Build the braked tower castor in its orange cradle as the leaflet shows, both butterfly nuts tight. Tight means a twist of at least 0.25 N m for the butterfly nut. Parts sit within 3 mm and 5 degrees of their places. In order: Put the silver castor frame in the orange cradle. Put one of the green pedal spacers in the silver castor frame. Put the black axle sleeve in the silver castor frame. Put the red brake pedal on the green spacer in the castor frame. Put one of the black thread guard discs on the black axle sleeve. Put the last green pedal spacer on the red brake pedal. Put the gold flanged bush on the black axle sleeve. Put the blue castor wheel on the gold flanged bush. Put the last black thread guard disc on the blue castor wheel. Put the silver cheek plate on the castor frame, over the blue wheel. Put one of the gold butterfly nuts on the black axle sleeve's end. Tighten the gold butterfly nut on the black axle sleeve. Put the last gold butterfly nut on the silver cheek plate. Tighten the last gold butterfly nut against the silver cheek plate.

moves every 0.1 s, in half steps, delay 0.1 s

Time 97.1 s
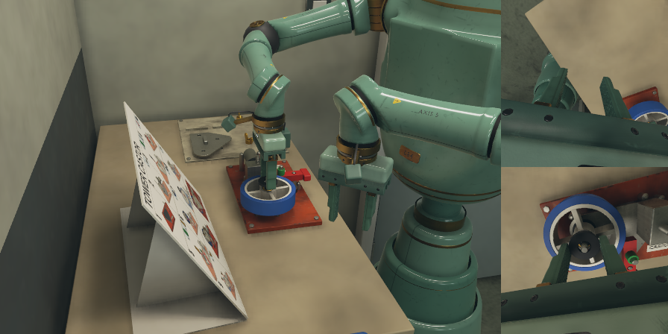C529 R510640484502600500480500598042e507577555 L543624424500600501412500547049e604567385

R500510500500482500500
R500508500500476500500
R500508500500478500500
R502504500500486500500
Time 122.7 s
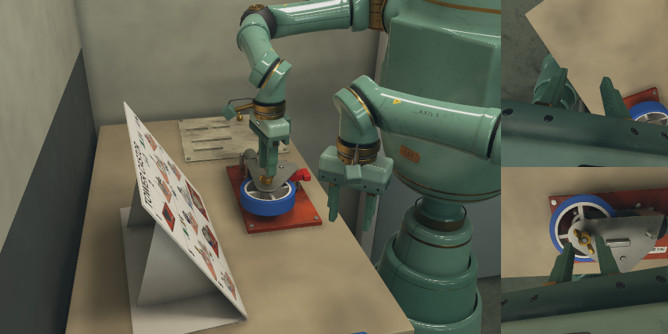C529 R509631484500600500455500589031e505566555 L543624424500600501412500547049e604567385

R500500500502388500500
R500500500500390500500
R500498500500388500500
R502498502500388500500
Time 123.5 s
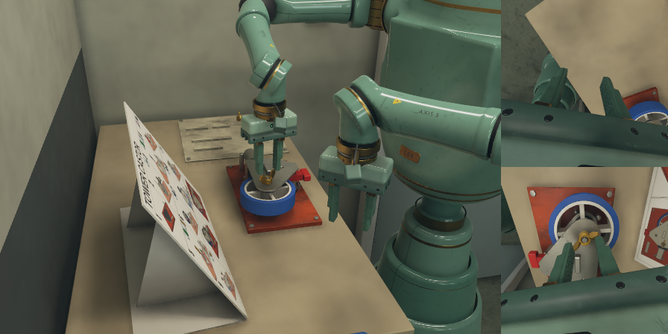C529 R509631484500600500414500448031e504556553 L543624424500600501412500547049e604567385

R500498500502388500500
R502498500500388500500
R502498500500388500500
R500500502502390500500
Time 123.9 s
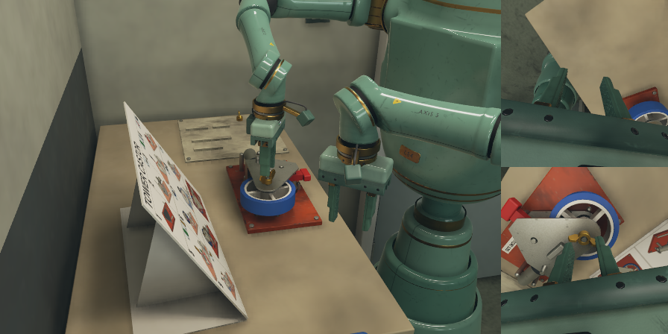C529 R509631484500600500481500402031e504552551 L543624424500600501412500547049e604567385

R500498500502388500500
R500498500502386500500
R502508500500406500500
R502524500500434500500
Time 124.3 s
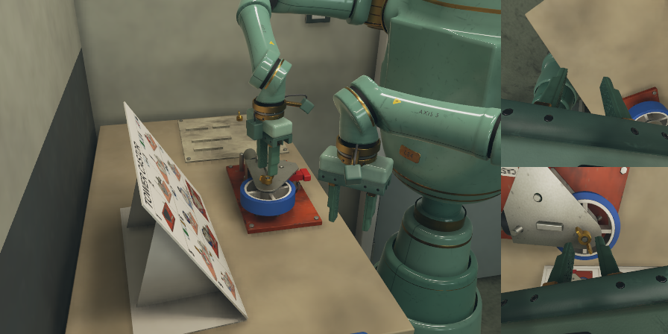C529 R509631484500600500566500425031e505548550 L543624424500600501412500547049e604567385

R502534500502454498500
R500530500502462500500
R500520500500472500500
R502508502500486500500
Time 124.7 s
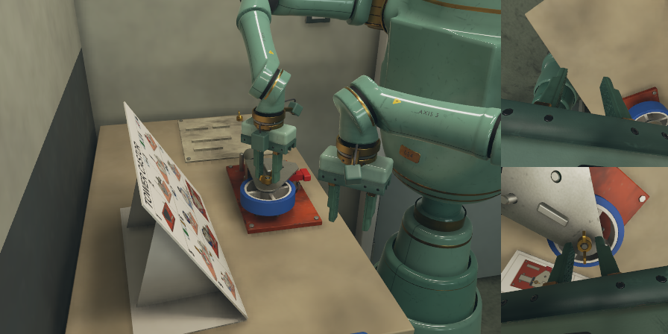C529 R509637484500600500586500449031e505550548 L542624424500600501412500547049e604567385

hold
R500498500
hold
R500500500498500500468
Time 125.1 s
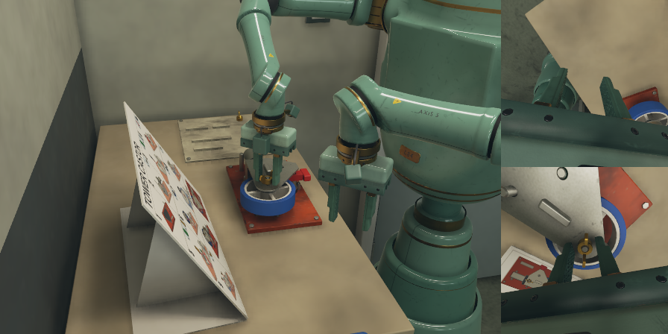C529 R509638484500600500589500454031e505550548 L543624424500600501412499547049e604567385

hold
R500500500
hold
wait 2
R500500500500524500500
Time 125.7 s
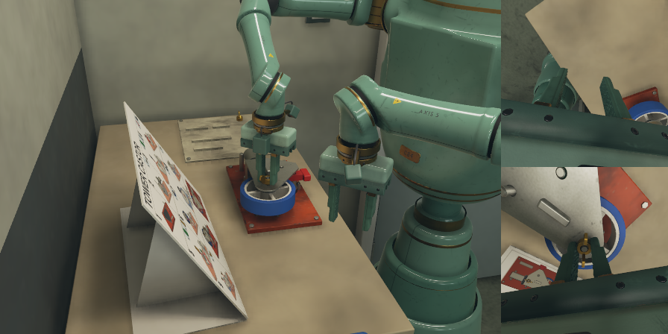C529 R509638484500600499589499455019e505551548 L543624424500600501412499547049e604567385

R500500500498568500500
R500500500498600500500
R500500500498612500500e498524512
R502500500498612498500
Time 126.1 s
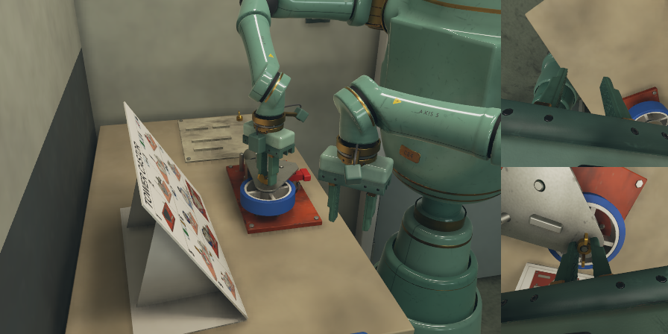C529 R509638484500600499563499422019e505552549 L543624424500600501412499547049e604567385

R502500500498610498500
R502500498498612500500
R502500498498612500500
R502500498498612498500
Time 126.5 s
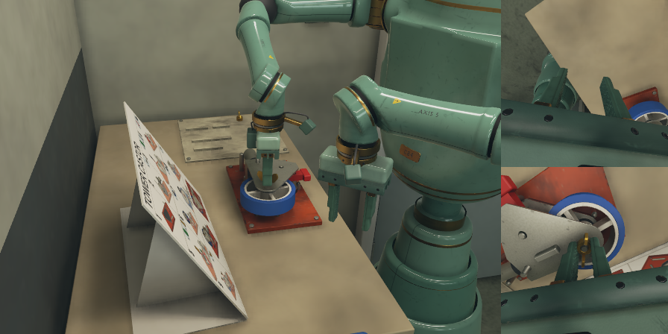C529 R509638484500600500485500401019e504557551 L542624424500600501412500547049e604567385

R502500498498612498500
R502500498498612500500
R502500498498610500500
R503500496498612500500
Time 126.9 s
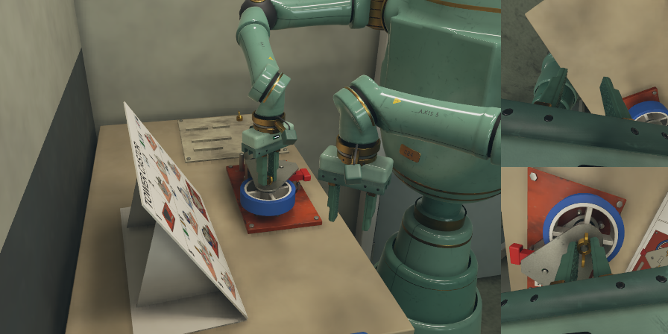C529 R509639484500600500418500443019e504561552 L542624424500600501412500547049e604567385

R503500496498612500500
R501500496498612500500
R501500496498612500500
R501500496496610499500
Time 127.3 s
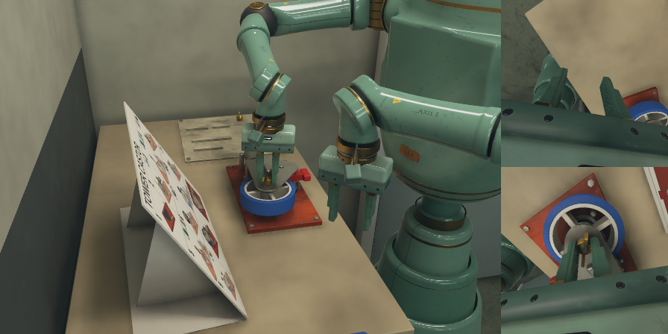C529 R509639484500600500402500522019e505566553 L542624424500600501412500547049e604567385

R501500496496612499500
R501500496498612500500
R501500496498612500500
R501500496498612500500
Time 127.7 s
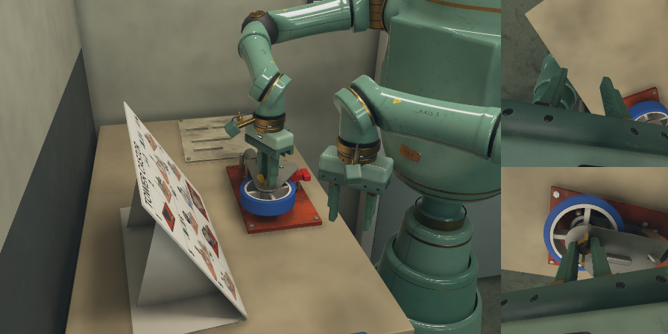C529 R510639484500600500459500591019e506573555 L543624424500600501412499547049e604567385

R501500496498610500500
R501500496498610500500
R500500498496612499500
R500500498496612499500
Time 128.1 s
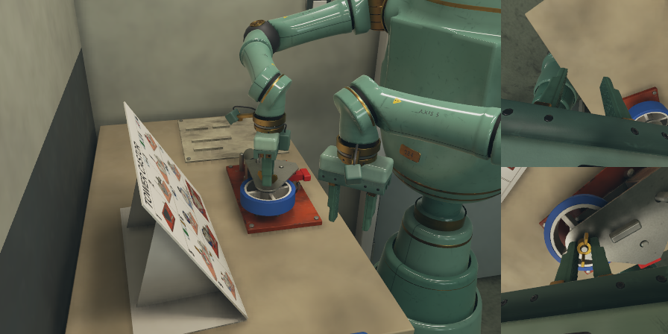C529 R510639484500600500539500592019e507579556 L543624424500600501412499547049e604567385

R500500498498610498500
R500500498498612498500e506524499
R500500498498612500500
R500500498498610500500
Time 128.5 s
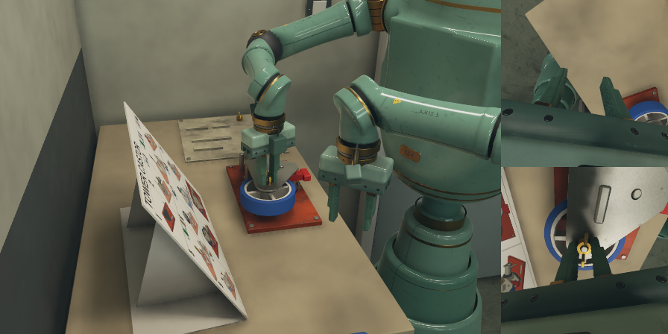C529 R509639484500600499590500544019e509583556 L543624424500600501412499547049e604567385

R500500498498610498500
R500500498498588498500
R502500498498544500500
hold
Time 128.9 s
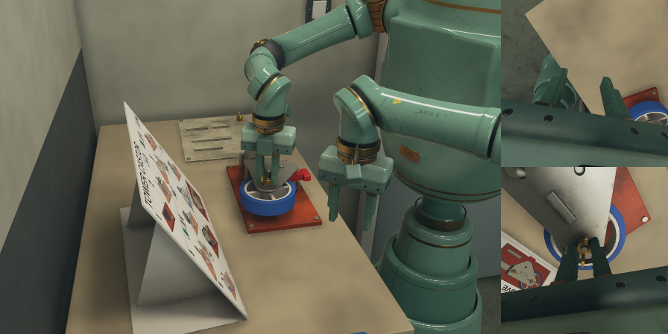C529 R509639484500600500594500467019e511589556 L543624424500600501412499547049e604567385

hold
hold
R502500498500498498514
R502500498500498498513
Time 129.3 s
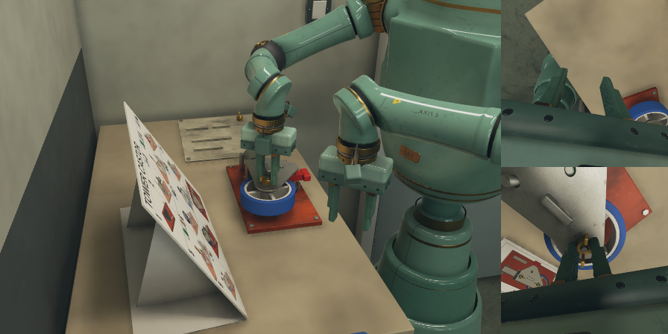C529 R509639484500600499594500465019e511589556 L542624424500600501412500547049e604567385

hold
hold
R500484502498492502500
R502458502500476502500
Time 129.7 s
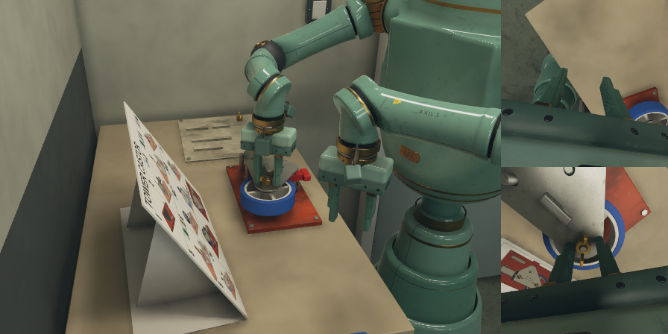C529 R509638483500600499595499468032e511588556 L543624424500600501412500547049e604567385

R502454500500450500500
R500474500500418500500
R500492502500396500500
R500498502502388502500
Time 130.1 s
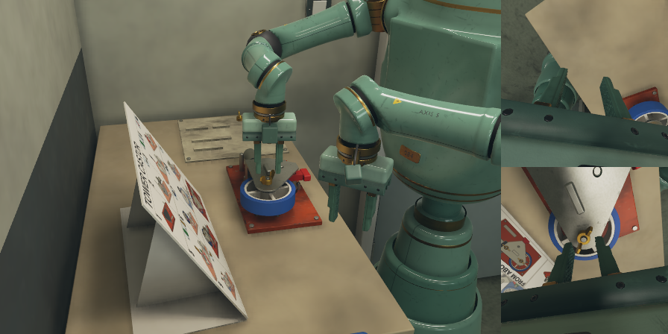C529 R509632483501600499598500521032e508580556 L543624424500600501412499547049e604567385

R500498500500388502500
R502498500500388500500
R502498500500388500500
R500500500500390502500
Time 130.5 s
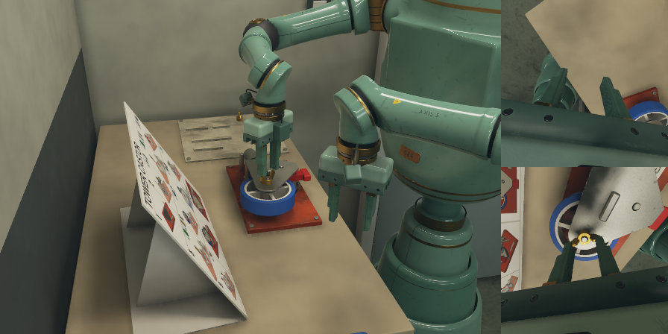C529 R510632484501600499559500581032e506575556 L543624424500600501412500547049e604567385

R500500500500390502500
R500498500500388502500
R500498500500388502500
R500498502502390502500
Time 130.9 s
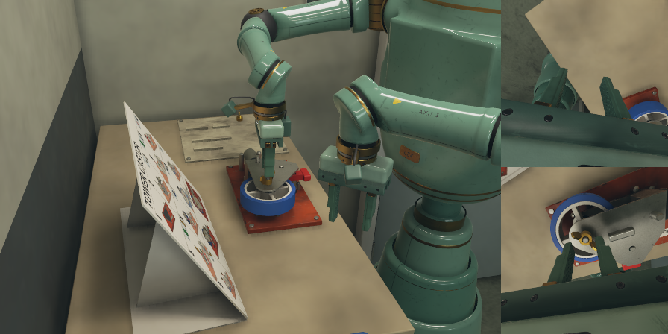C529 R509632483500600499471501596032e505568555 L543624424500600501412500547049e604567385

R502498502502390500500
R502498500500388500500
R500500500500388500500
R500500500500388502500
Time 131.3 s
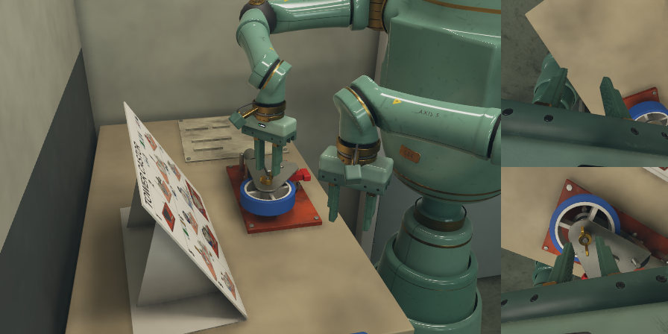C529 R509632483500600499410501544032e504562554 L543624424500600501412500547049e604567385

R500498500500390502500
R502498500500388500500
R502498500502390500500
R500498500500390502500
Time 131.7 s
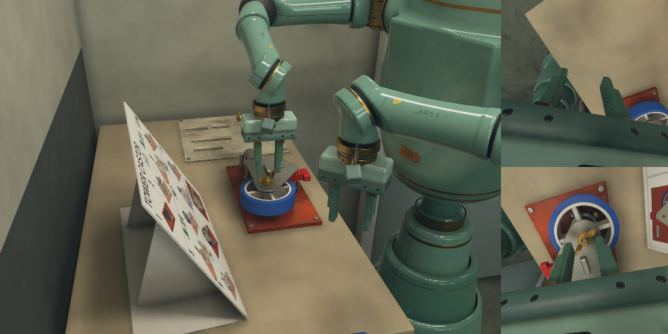C529 R510632483500600499407500464032e504557553 L543624424500600501412500547049e604567385

R500500502500388500500
R500500502502388500500
R502498500502388502500
R502498500500390502500
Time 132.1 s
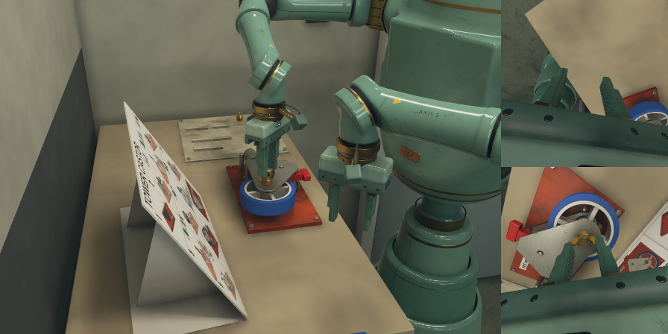C529 R509632483500600499453499411032e504554552 L542624424500600501412500547049e604567385

R502498500500388500500
R500500500502388500500
R500498500502390500500
R500498502500390500500
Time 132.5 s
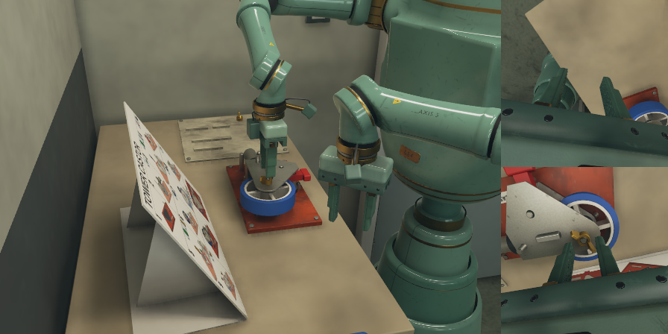C529 R509632483500600499543499410032e505549550 L542624424500600501412500547049e604567385

R500508500500406500500
R500524500500434502500
R502532500500454500500
R500530500500462500500
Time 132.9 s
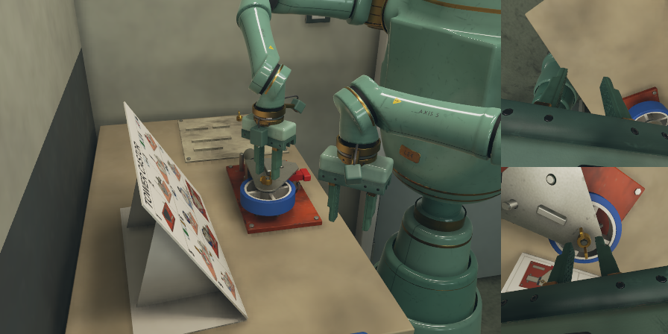C529 R509636483501600499583499445032e505550549 L543624424500600501412500547049e604567385

R500520500500472500500
R502510502500486502500
hold
hold
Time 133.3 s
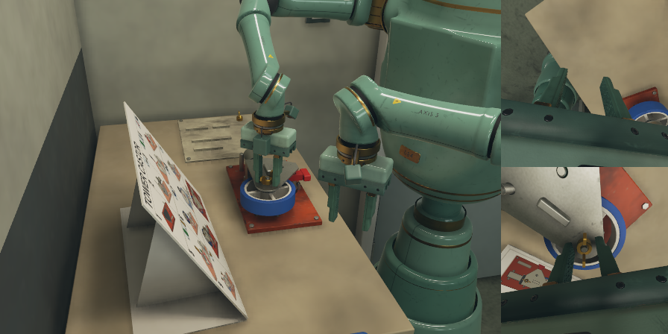C529 R510639484500600499590499457032e505551548 L543624424500600501412500547049e604567385

R500498500
R500498500502500498468
R500496500
hold
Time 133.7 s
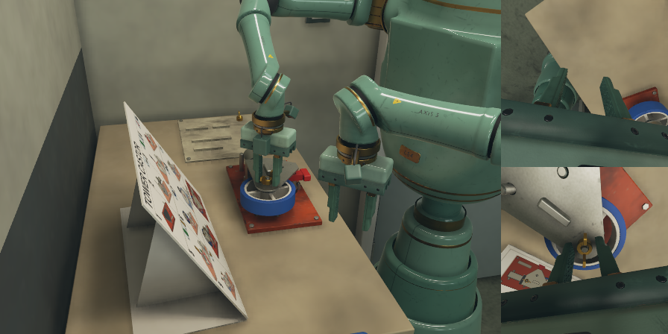C529 R509639484501600500590499457020e505551548 L543624424500600501412500547049e604567385

hold
hold
hold
R500496500500526500500
R500496500500570500500
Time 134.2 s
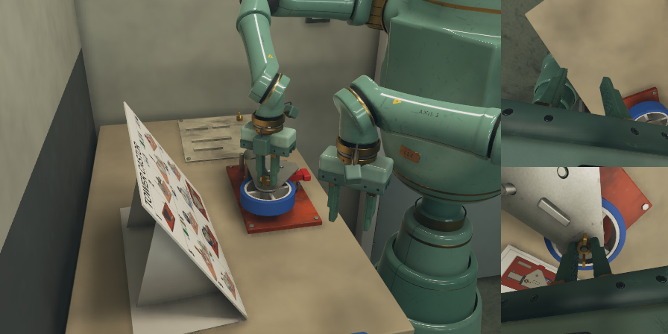C529 R509639484501600500589499455019e505551548 L543624424500600501412500547049e604567385

R500496500500600500500
R500496500500610500500
R502496498500612500500
R502496498500612500500
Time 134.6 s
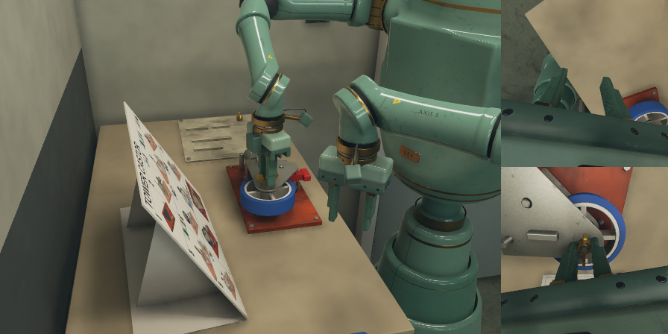C529 R509639484501600500537500407019e505553549 L542624424500600501412500547049e604567385

R502496498498610500500
R502496498498610500500e498526510
R502496498500612500500
R501496496500612500500
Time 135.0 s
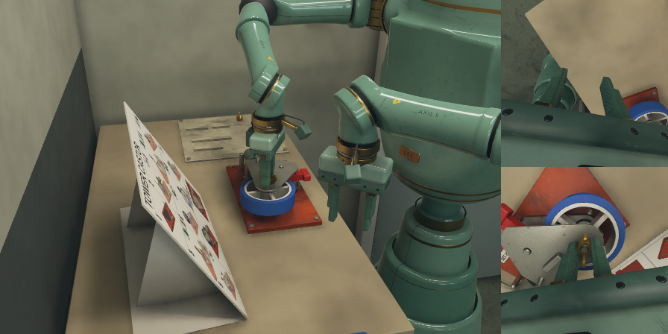C529 R509639484501600500449501414019e504559551 L542624424500600501412500547049e604567385

R501496496498612500500
R501496496498612500500
R501496496498612500500
R501496496500610500500
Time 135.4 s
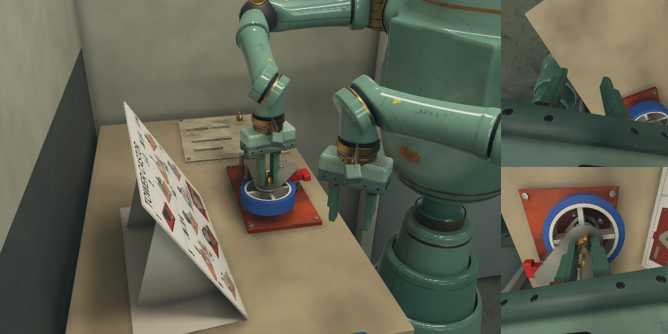C529 R509639484501600500402501479019e504563553 L542624424500600501412500547049e604567385

R501496496500612500500
R501496496500612502500
R501496496498610502500
R501498496498612502500
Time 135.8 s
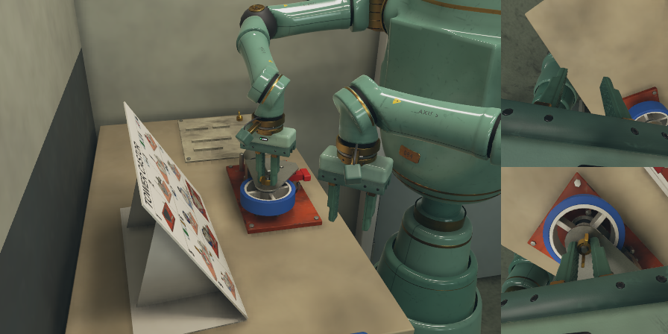C529 R509639484501600500413501549019e505567553 L542624424500600501412500547049e604567385

R500498498498612500500
R500498498498612500500
R500498498500612500500
R500498498500612500500
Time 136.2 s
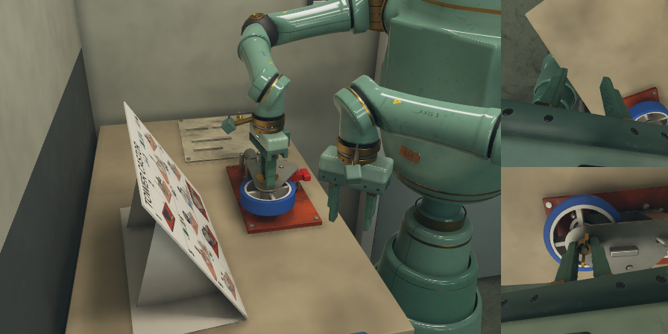C529 R509639484501600500476500597019e505572555 L543624424500600501412499547049e604567385

R500498498500612500500
R500498498500612500500
R500498498500612500500
R500498498500612500500
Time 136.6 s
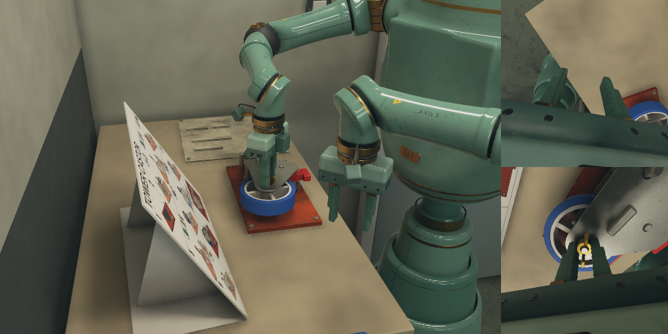C529 R509639484501600500555499583019e507578555 L543624424500600501412499547049e604567385

R500498498500612500500
R500498498500612500500
R500498498500612500500e508520499
R500498498500612500500
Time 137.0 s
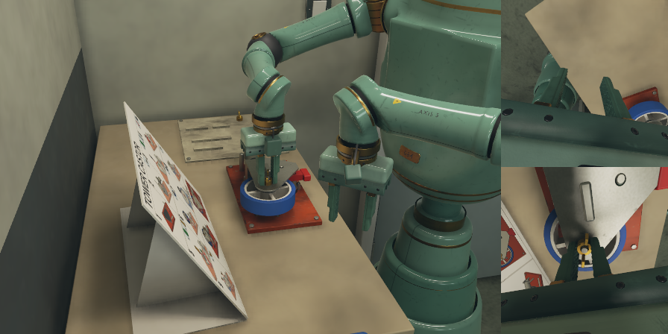C529 R509639484501600500599499516019e509584556 L543624424500600501412500547049e604567385

R500498498498586500500
R500496498498544500500
hold
hold
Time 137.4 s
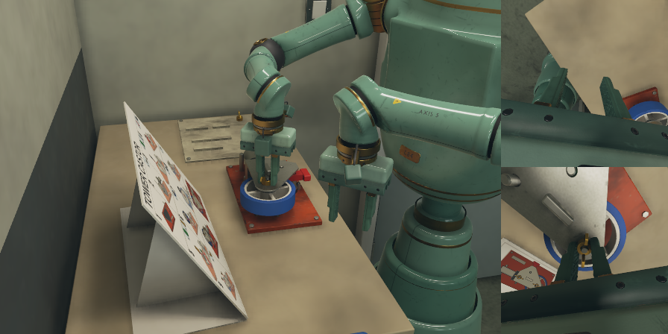C529 R509639484501600500594499466019e510587556 L543624424500600501412500547049e604567385

R500496498500498500515
R500496498500498500513
R502498498
hold
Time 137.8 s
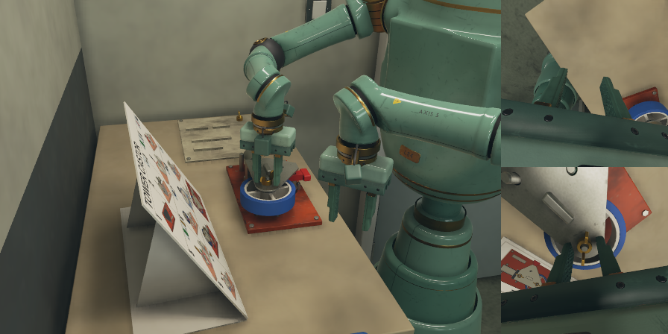C529 R509639483501600500594499467031e510587555 L543624424500600501412499547049e604567385

R502496500500498500500
R502474500500484500500
R502452500500466500500
R502462502500434500500
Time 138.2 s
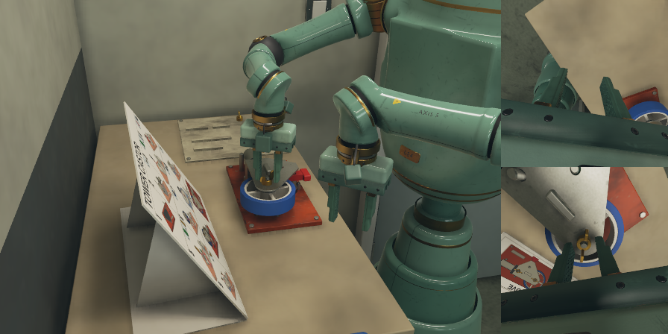C529 R509634483501600500598499478032e509583555 L542624424500600501412500547049e604567385

R502484502500404500500
R500498502500390500500
R500498500500390500500
R500498500500390500500
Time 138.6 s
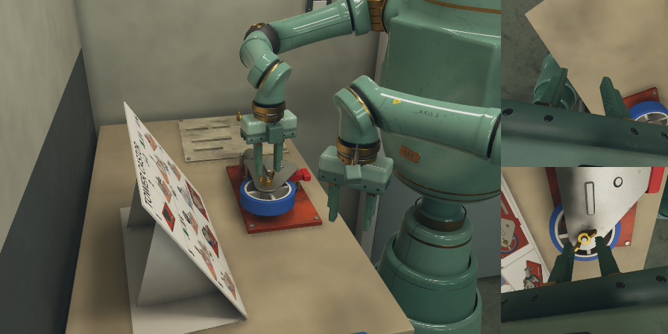C529 R509632484501600500591499542032e507578555 L542624424500600501412500547049e604567385

R502498500500388500500
R500500500500388500500
R500500500498388500500
R500498500498390500500
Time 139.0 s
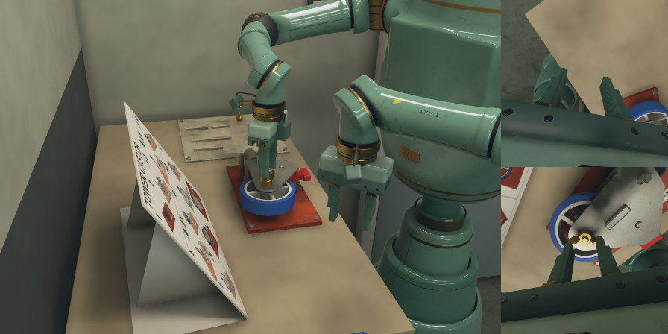C529 R509632483501600500530500595032e505572555 L543624424500600501412500547049e604567385

R502498500500390500500
R502498500500390500500
R500498500500388500500
R500498500500388502500
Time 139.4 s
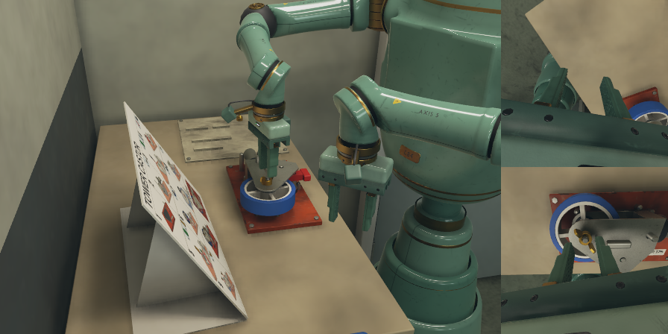C529 R509632483501600500442501582032e504564554 L543624424500600501412500547049e604567385

R502498500500388500500
R502498500500390500500
R500498502500388500500
R500500502500388500500
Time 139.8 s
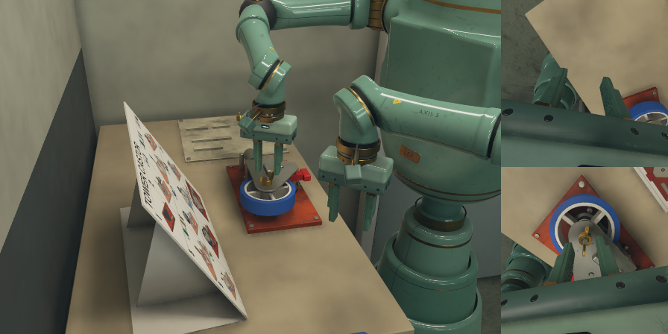C529 R509632483501600500401501513032e504559553 L543624424500600501412500547049e604567385

R500500500500388500500
R500498500500390500500
R502498500500390500500
R502498500500388500500
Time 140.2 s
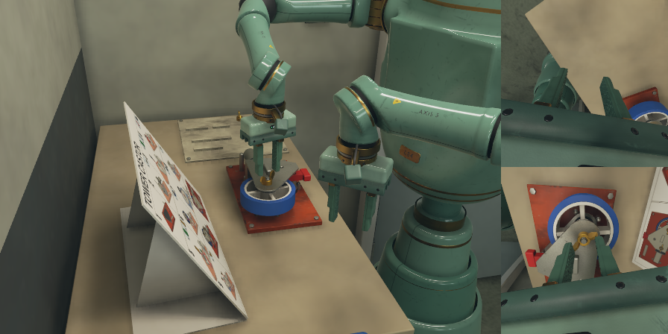C529 R509632483500600500416500445032e504556552 L543624424500600501412500547049e604567385

R500500500500386500500
R500498500500388500500
R502498502500388500500
R502498502500388500500
